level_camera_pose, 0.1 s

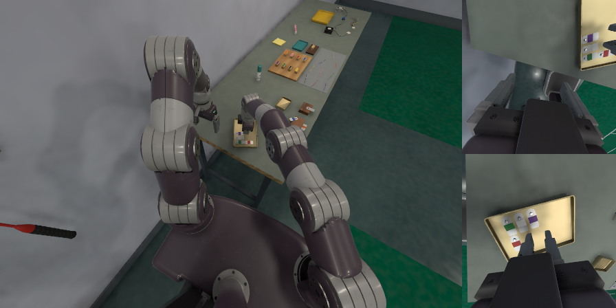R 77 699 554, 0 97 22, 6 -22 97, 25. L -109 627 518, 0 100 0, 89 0 -45, 94. Camera 745, 0 86 51, 100 0 0
R519675388500597522506478597025 L473657380500600500589500455094

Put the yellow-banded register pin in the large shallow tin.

R530672387501598520515481597025
